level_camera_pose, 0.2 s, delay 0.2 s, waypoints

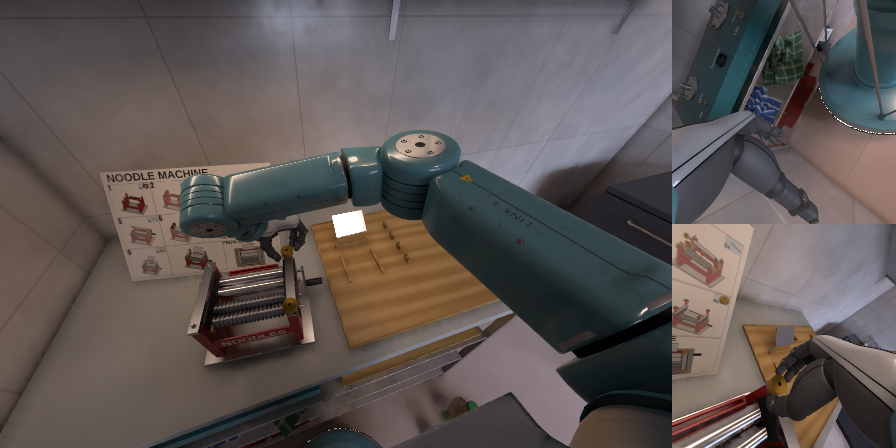R -113 387 323, 0 100 0, 67 0 74, 31, tips 14 25 124, 24 71 125, 6 71 125. L -308 749 -227, -14 89 -44, 6 -43 -90, 96, tips 15 12 123, 21 -106 124, 4 -106 125. Base. Head -17 43. Camera 1359, 0 69 73, 100 0 0
R472597331500600500567500574031t500500500i500500500m500500500 L423687193486589456506457410096t500500500i500500500m500500500 B500500500 E500500

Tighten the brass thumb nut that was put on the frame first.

R472597331500600500550500586034t501498500 L423687193486589457506458410096 E503499
